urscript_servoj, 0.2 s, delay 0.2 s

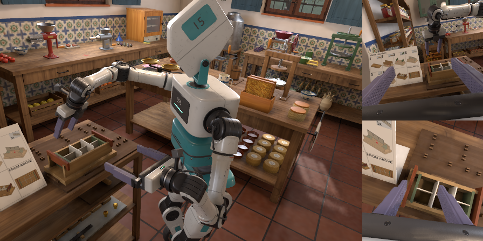R joints 100 15 -93 70 -107 97 97, 618 -142 238, 32 -31 -90, -69 -73 0, 70. L joints 12 23 40 124 -80 93 -34, 420 257 349, 56 -82 -9, -83 -56 -2, 128. Torso joints 378. Base. Camera 539 938 853, -36 -81 -46, -93 35 10
servoj([1.7413, 0.2533, -1.6243, 1.2274, -1.8686, 1.6864, 1.6945]) # right
rq_move(116) # right
servoj([0.2161, 0.3936, 0.7025, 2.1664, -1.3923, 1.6160, -0.5859]) # left
rq_move(0) # left
set_torso([0.378])
set_base([0.000, 0.000, 0.0000])

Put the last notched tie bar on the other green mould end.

servoj([1.7870, 0.5674, -1.5826, 1.7581, -1.8334, 1.7304, 1.7250]) # right
servoj([0.2162, 0.3941, 0.7023, 2.1672, -1.3936, 1.6157, -0.5849]) # left
set_base([0.000, 0.000, 0.0001])
